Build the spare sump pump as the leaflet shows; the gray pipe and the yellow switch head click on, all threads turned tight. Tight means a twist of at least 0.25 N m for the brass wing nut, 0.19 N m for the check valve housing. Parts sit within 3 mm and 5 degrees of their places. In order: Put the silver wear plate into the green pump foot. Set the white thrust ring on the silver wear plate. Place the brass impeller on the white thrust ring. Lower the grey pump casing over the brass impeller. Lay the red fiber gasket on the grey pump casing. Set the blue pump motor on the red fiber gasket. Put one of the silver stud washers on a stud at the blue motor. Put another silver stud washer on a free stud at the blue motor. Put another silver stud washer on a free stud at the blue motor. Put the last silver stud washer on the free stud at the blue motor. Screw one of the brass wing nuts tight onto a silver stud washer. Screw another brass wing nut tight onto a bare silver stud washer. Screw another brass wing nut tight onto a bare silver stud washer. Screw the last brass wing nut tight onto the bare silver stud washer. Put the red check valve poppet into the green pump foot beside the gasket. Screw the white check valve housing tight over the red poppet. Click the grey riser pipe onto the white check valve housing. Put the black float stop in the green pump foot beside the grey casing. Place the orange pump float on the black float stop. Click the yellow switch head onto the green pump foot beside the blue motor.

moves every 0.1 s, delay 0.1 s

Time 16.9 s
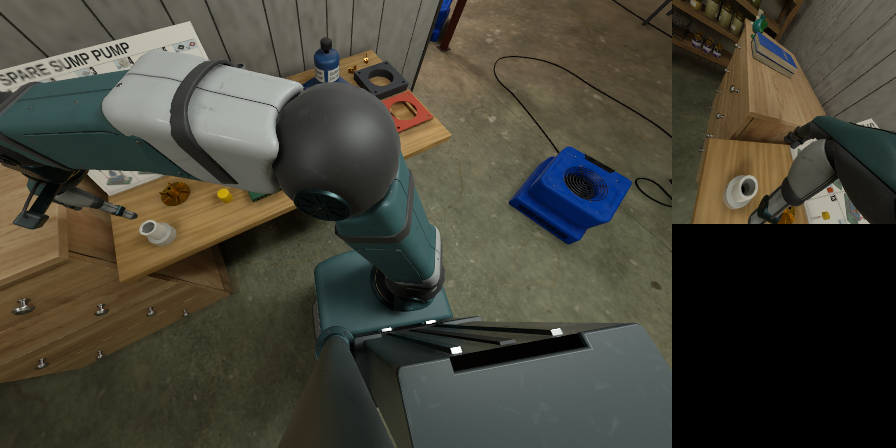C567 R385601298500600500402500521096t515488623i521606624m504606625e500537278 E491567

hold
R500498500
R500495500e500495500
R500489500e500489500
R500483500e500482500
R501479500e500479500
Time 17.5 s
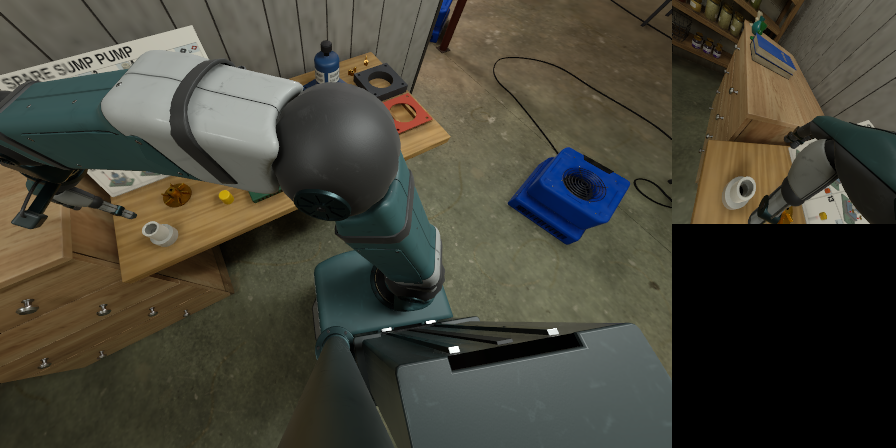C567 R385600298500600500402500521096t515488623i521606624m504606625e500538278 E491567

R501475500e501477500
R500472500e501478500
R500474500e500478500
R500478500e500478500
R500479500e500478500
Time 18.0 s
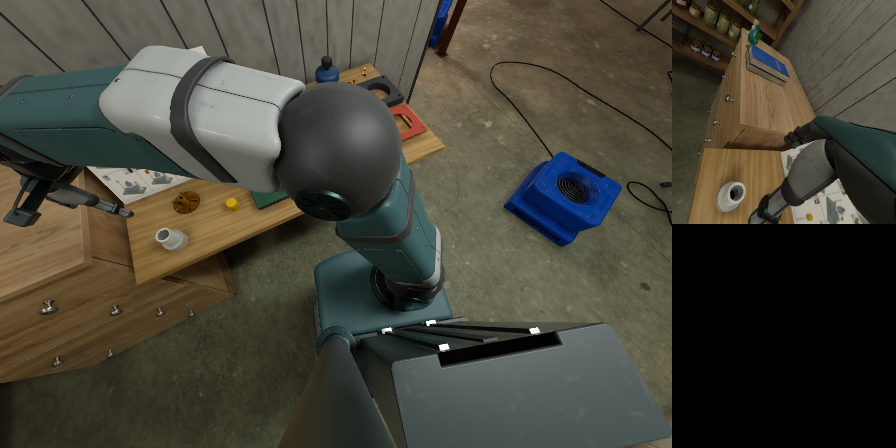C567 R385599298500600500402500521096t515488623i521606624m504606625e500538278 E491567

R500478500e500478500
R500479500e500478500
R501479500e500478500
R501478500e500478500
R500478500e500478500
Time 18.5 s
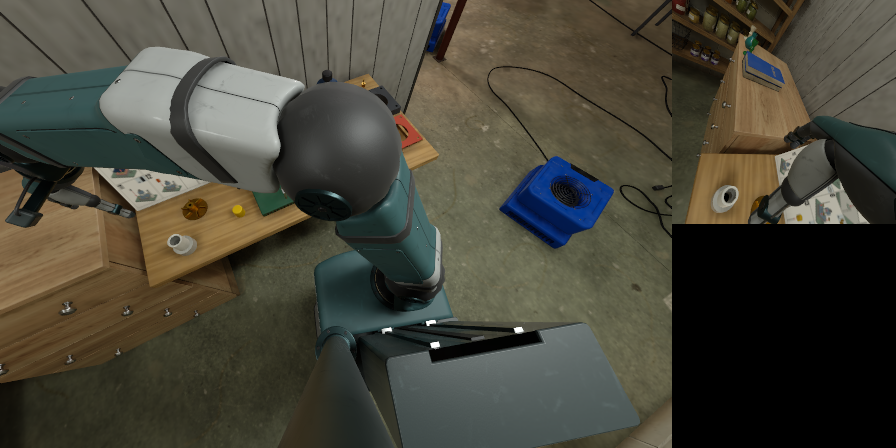C567 R385599298500600500402500521096t515488623i521606624m504606625e500538278 E491567

R500478500e500478500
R500478500e500478500
R500478500e500478500
R500477500e500478500
R500479500e500478500
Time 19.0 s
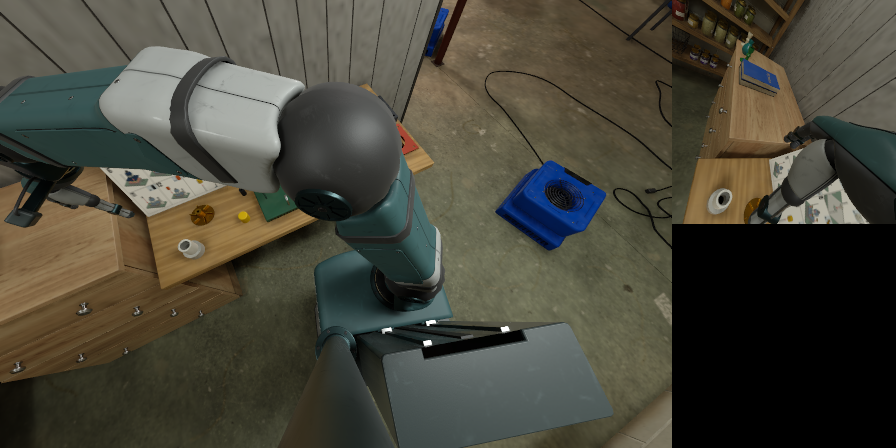C567 R385599298500600500402500521096t515488623i521606624m504606625e500538278 E491567

R501478500e500478500
R501479500e500478500
R500478501e500478500
R500480501e499478500
R500484500e499478500
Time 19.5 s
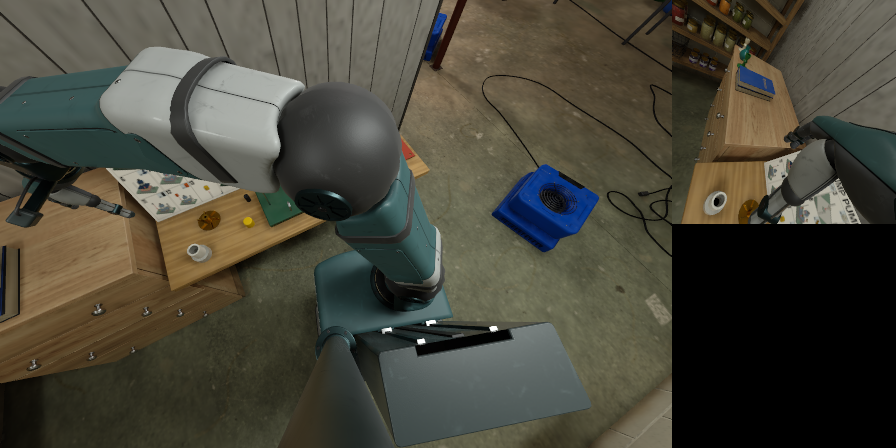C567 R385599298500600500402500521096t515488623i521606624m504606625e500538278 E491567

R500490500e500485500
hold
hold
hold
hold
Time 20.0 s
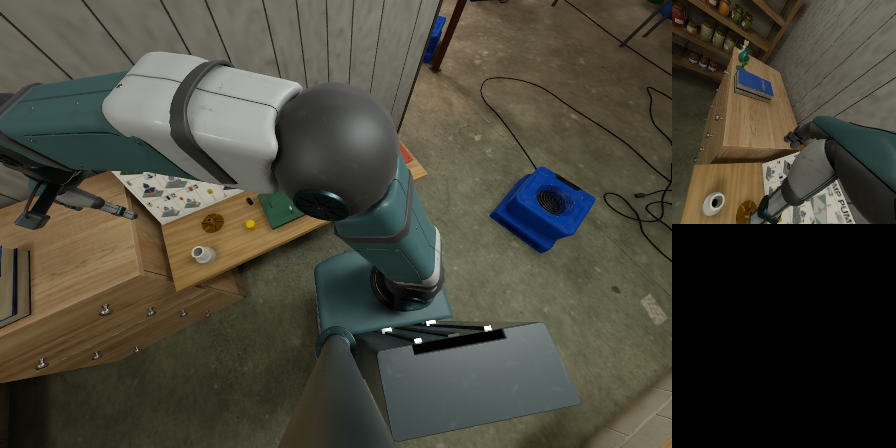C567 R385601298500600500402500521096t515488623i521606624m504606625e500537278 E491567

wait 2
B501500496
B502500489
B503500479
R501499501 B504500470
R501499501 B505500462
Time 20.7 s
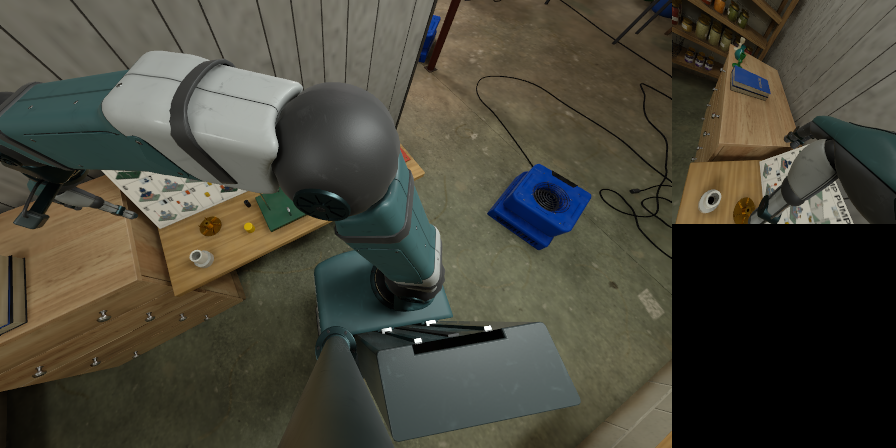C567 R385601298500600500402500521096t515488623i521606624m504606625e500537278 E491567

B506500454
B507500447
B509500440
R501500501 B510499434
B510499428
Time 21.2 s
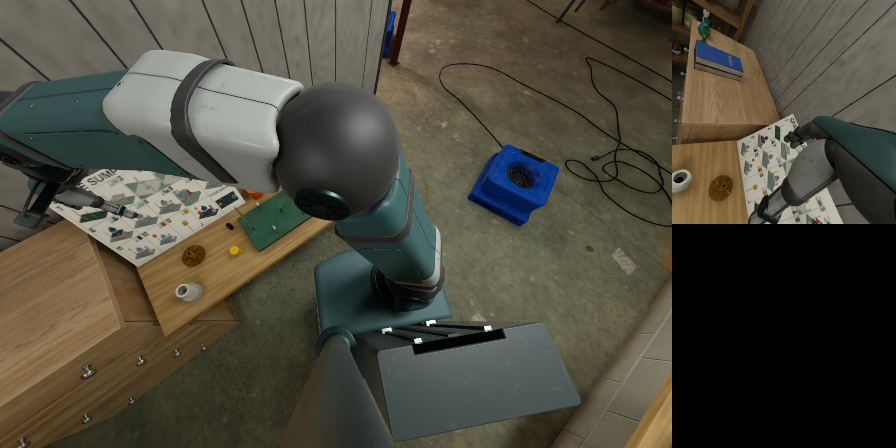C567 R385601298500600500402500521096t515488623i521606624m504606625e500537278 E491567

B511499424
B511499421
R500500501 B512499417
B512499414
R501499501 B513499413
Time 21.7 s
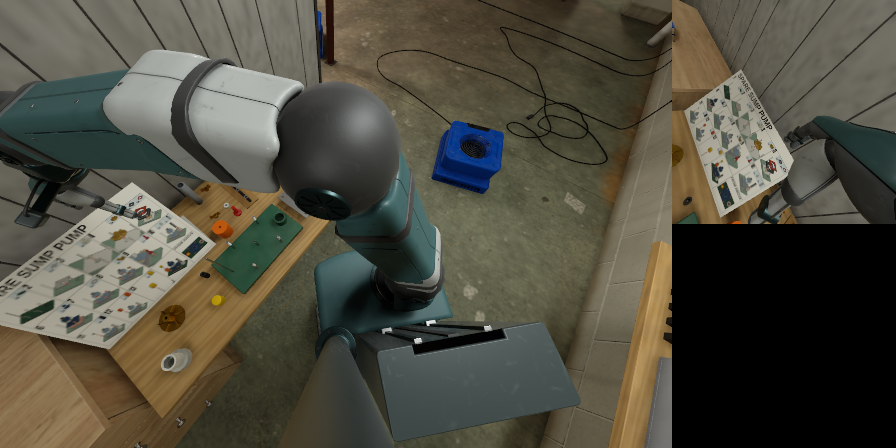C567 R385601298500600500402500521096t515488623i521606624m504606625e500537278 E491567

B512499412
B512499413
B512499414
B512499417
B512499419
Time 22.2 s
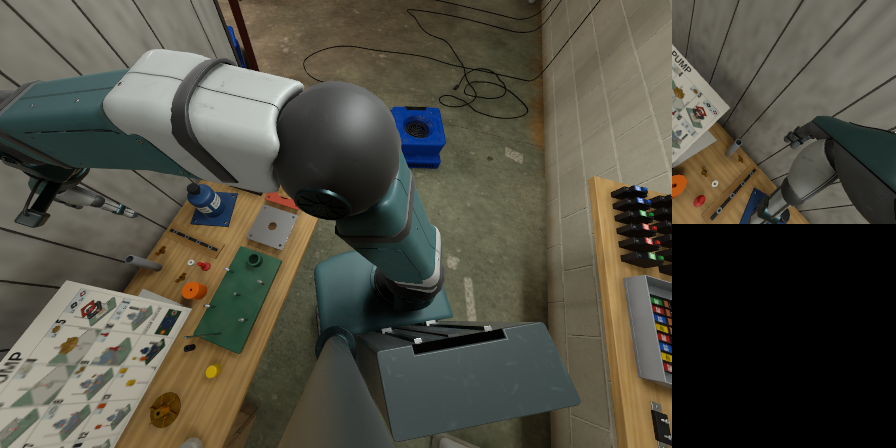C567 R385601299500600500402500521096t515488623i521606624m504606625e500537278 E491567

B511499423
B510499428
R500500500 B509499434
B509499439
R500500500 B508499446
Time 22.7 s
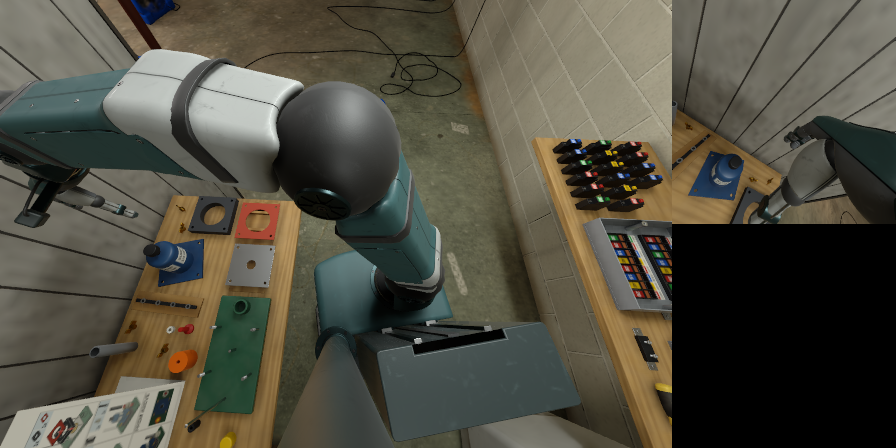C567 R385601298500600500402500521096t515488623i521606624m504606625e500537278 E491567

B507499453
R501499499 B505500461
B504500469
R500500499 B503500477
B502500486
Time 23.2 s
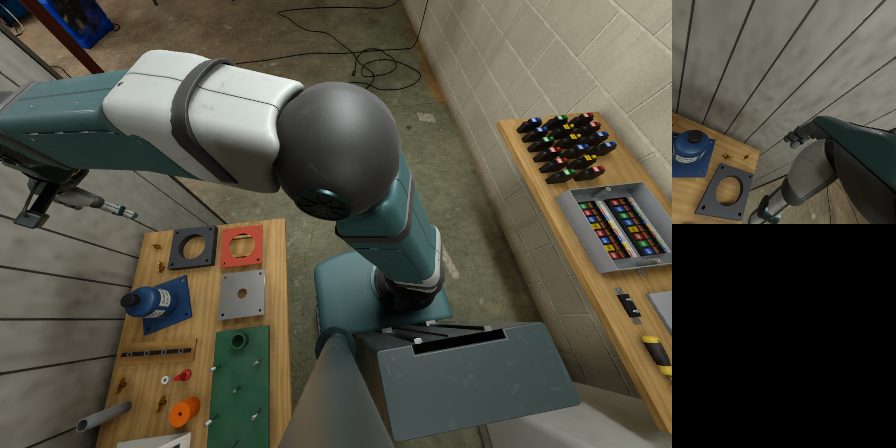C567 R385600298500600500402500521096t515488623i521606624m504606625e500537278 E491567

R500500499
hold
hold
R500500501
hold
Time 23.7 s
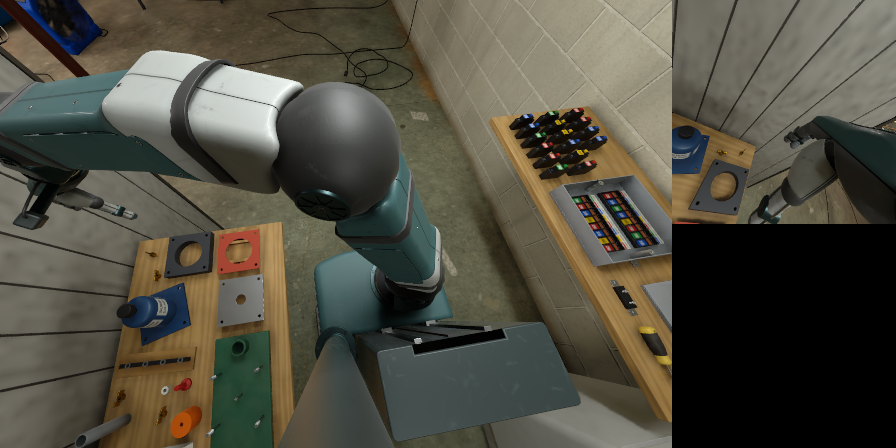C567 R385600298500600500402500521096t515488623i521606624m504606625e500537278 E491567

hold
hold
E507500
E526499
E555497
E587495
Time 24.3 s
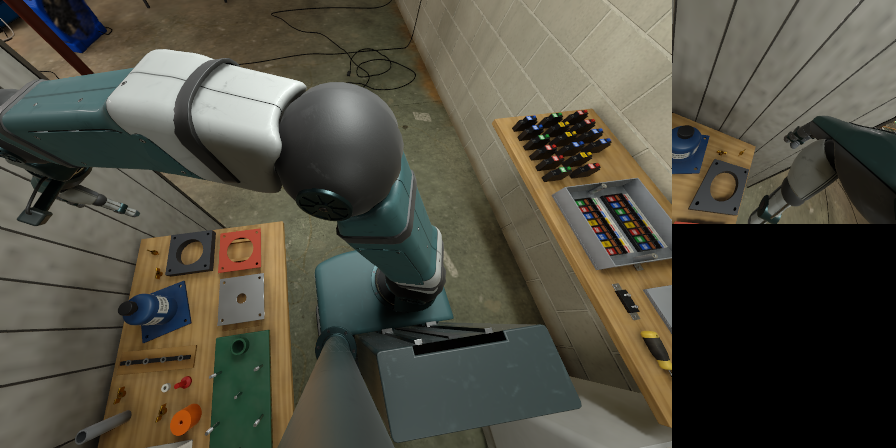C567 R387601301500600500403500524096t515488623i521606624m504606625e501537278 E493567

E616493
E641492
E658491
E667491
E667491
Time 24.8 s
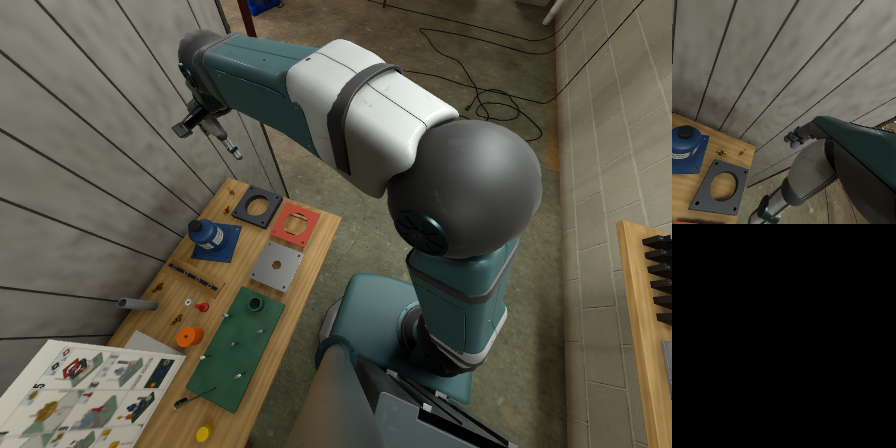C565 R443601352500600500432500574096t515488623i521606624m504606625e526538269 E526565

E659492
E642493
E618494
E588495
E554497
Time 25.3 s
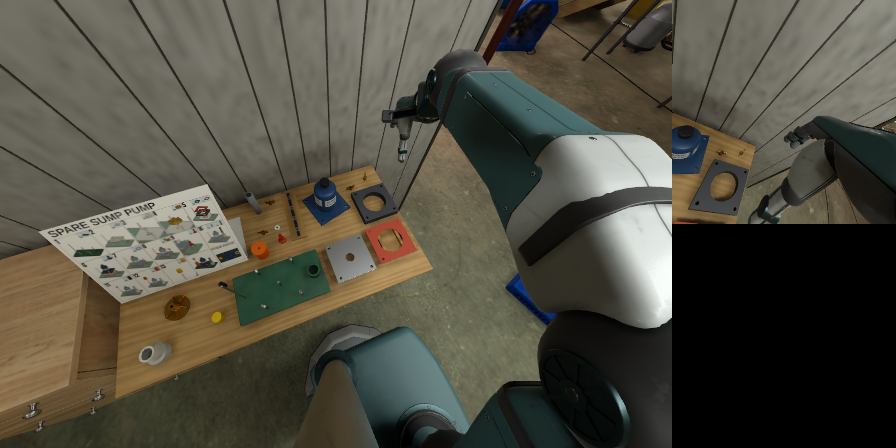C563 R546602356500600500506500600096t515488623i521606624m504606625e544539239 E572563

hold
hold
hold
hold
hold
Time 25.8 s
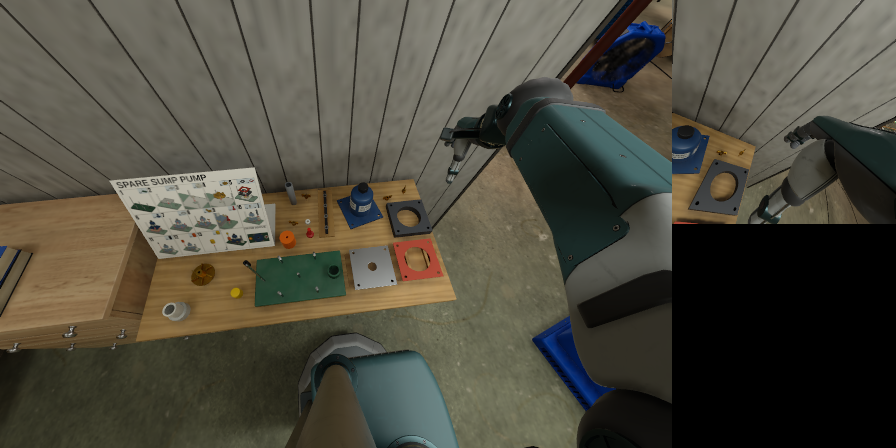C562 R569602345500600500524500597096t515488623i521606624m504606625e544539231 E583562

hold
hold
hold
Ri501500500m501500500
Ri502500500
Ri502500500m502500500
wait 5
B509500500
B523500500
B535500501
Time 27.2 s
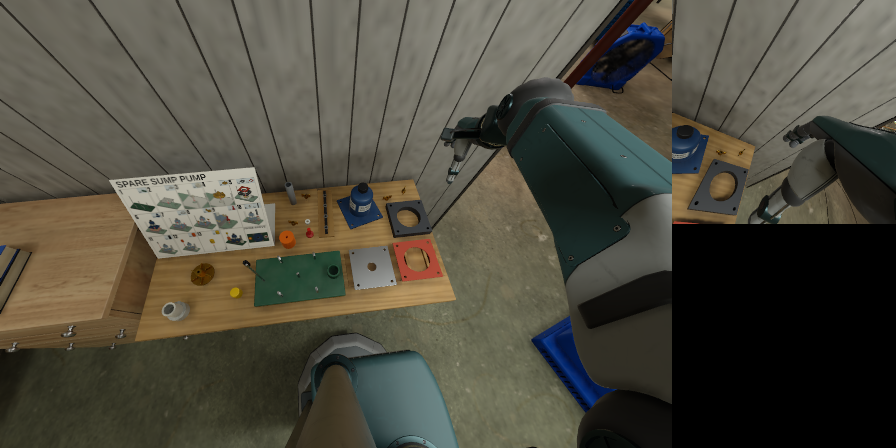C562 R569602345500600500524500597096t515488623i523605624m506606625e545539231 E583562

B537500501
B529500501
hold
hold
hold
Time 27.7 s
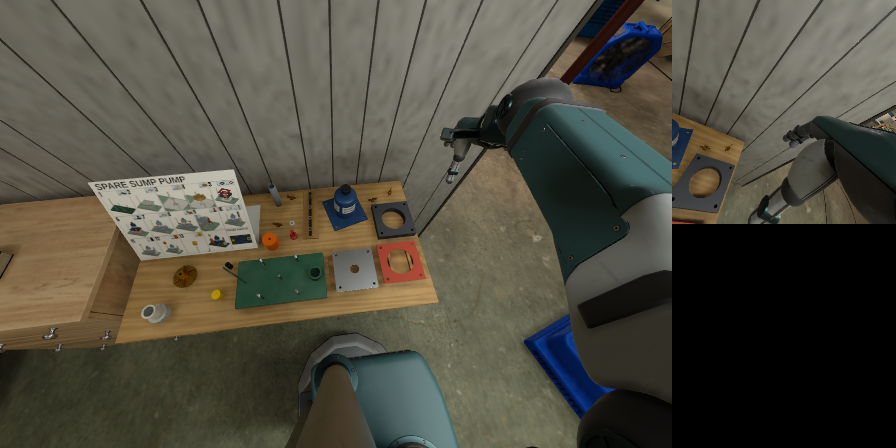C562 R568602345499600500524500597096t515488623i523606624m506606625e544539231 E583562

hold
hold
hold
hold
hold
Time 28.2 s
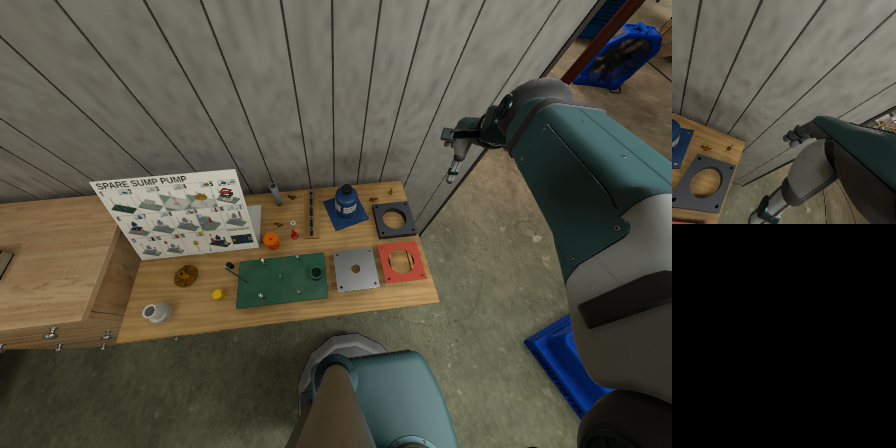C562 R569602345500600500524500597096t515488623i523606624m506606625e545539231 E583562

hold
R496506497500499500500t500508501i500489501m500492500
R490514494501498500500t500511501i500485501m500488500
R482524490501497500500t500514501i501487500m500488500
R476532486501496500500t500511500i501496500m500489500
